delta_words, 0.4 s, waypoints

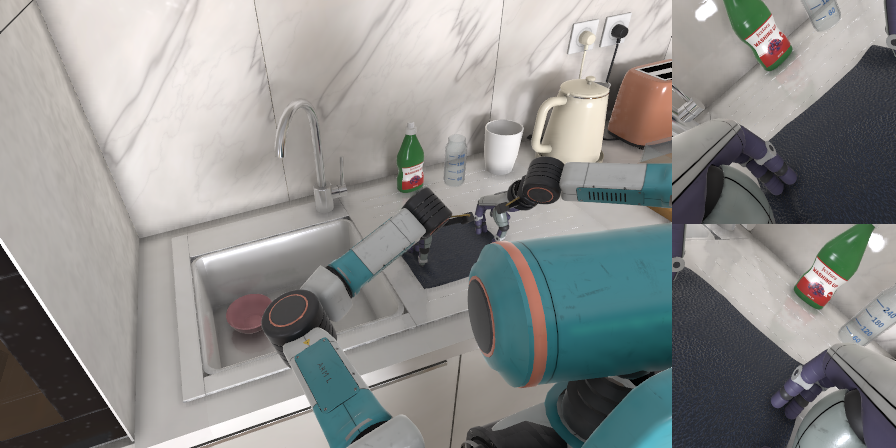R 297 718 874, -5 100 -4, -41 1 91, 35, tips 15 23 122, 24 73 123, 6 72 123, -9 31 78, -18 32 70. L 124 716 818, 5 100 0, 22 -1 -98, 34, tips 15 -23 122, 24 -72 123, 6 -72 123, -8 -31 78, -18 -32 70. Camera 1653, -5 60 80, 100 9 0

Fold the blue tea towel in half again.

R left 1 down 7 away 1 tipaway 0 close 1t500499500i500500500m500500500r500499499l501500500 L left 1 down 10 away 1 tipaway 0 open 1t500500500i500500500m500500500r499500500l501500501
